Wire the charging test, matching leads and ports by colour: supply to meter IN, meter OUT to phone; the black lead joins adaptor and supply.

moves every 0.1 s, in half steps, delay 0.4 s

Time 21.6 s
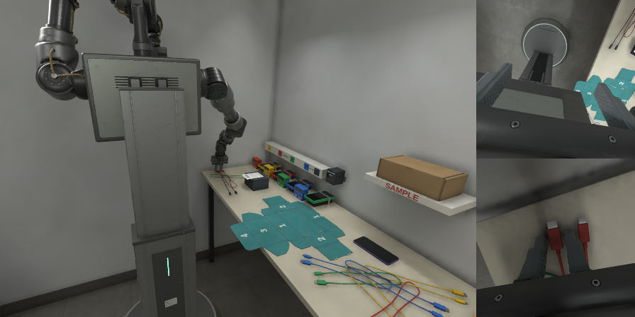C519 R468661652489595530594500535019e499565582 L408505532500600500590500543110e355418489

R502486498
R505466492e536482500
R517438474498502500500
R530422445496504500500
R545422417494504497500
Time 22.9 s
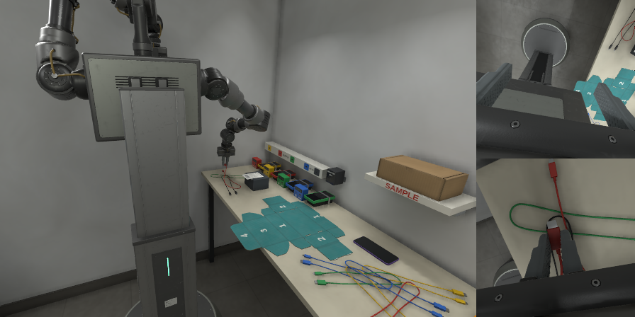C519 R482638627493597524596500530015e532552571 L408505533500600500590500543110e355418489

R558426396490508497500
R549410417490506499500
R539392442490506499500
R528372463492506499500
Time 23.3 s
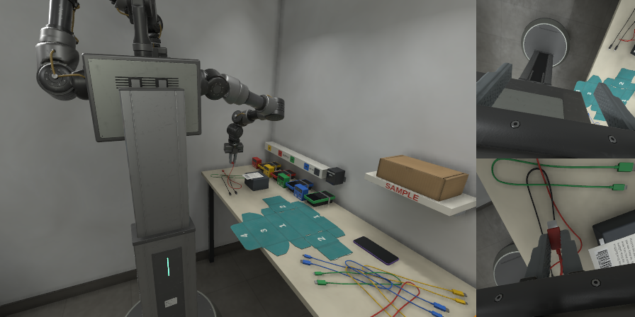C519 R495626604495598520597500525015e549535563 L408505533500600500590500543110e355418489

R523362474492508499500
R522358480492508499500
R522358482490506499500
R522356482490506499500
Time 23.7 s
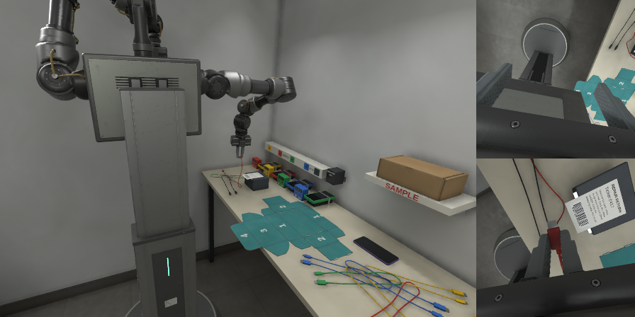C519 R505609588497599514598500521015e557509557 L408505533500600500590500543110e355418489

R520358482492506499500
R520356482492506499500
R520356482492506499500e475400419
R520360482492508499500
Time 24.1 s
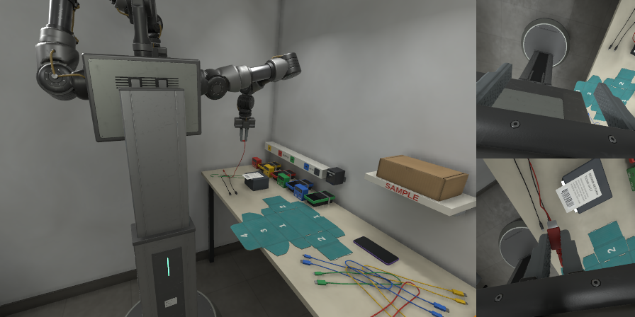C519 R510582583498600510599500516015e557483550 L408505533500600500590500543110e355418489

R518368484492508499500
R515394488
R509430493496502502500
R504464496
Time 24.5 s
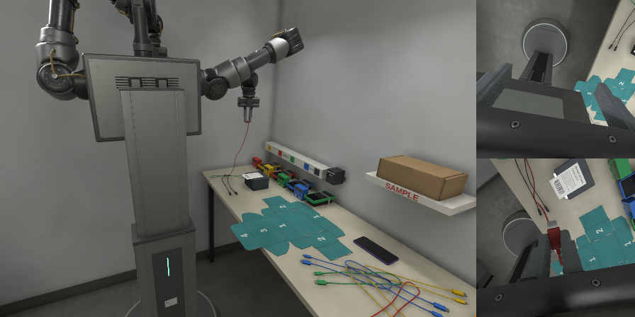C519 R514554580500600504599500512015e553461535 L408505533500600500590500543110e355418489

hold
hold
hold
hold
